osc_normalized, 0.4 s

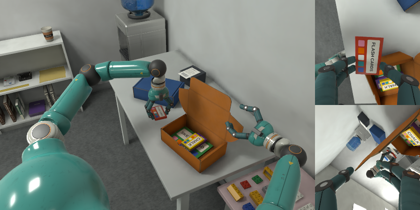R 682 -155 243, 17 98 -5, -66 8 -74, 63, tips 0 -41 146, 12 39 147, -12 40 146. L 570 166 122, -1 0 -100, 92 -39 -1, 52, tips 0 35 145, 12 -33 146, -12 -33 146. Base. Camera 32 -522 855, 48 62 -62, 77 -64 -4

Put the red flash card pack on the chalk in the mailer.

[0.026, 0.001, 0.005, 0.030, 0.005, -0.009, -0.01, 0.000, 0.000, 0.000, 0.000, 0.000, 0.000, 0.000, 0.000, 0.000, 0.052, -0.397, -0.006, 0.007, -0.008, -0.721, 0.41, 0.000, 0.000, 0.000, 0.000, 0.000, 0.000, 0.000, 0.000, 0.000, 0.000, 0.000, 0.000]
